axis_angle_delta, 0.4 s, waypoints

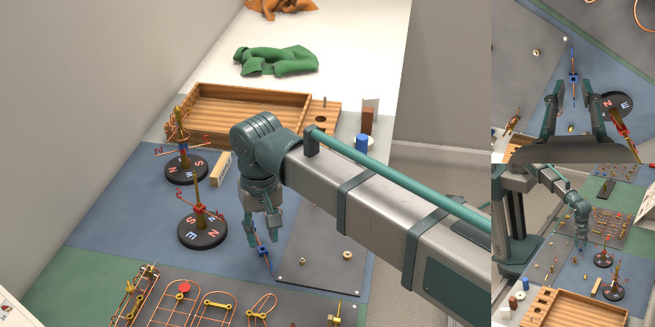R 586 -376 45, 0 0 -100, 84 54 0, 30. Base. Camera 365 333 784, 26 -75 -61, -96 -29 -5

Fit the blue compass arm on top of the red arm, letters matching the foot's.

position: 0.3 -0.3 -3.4; rotation: 0.02 0.03 1.00 0.6
base: 0.0 0.0 0.0
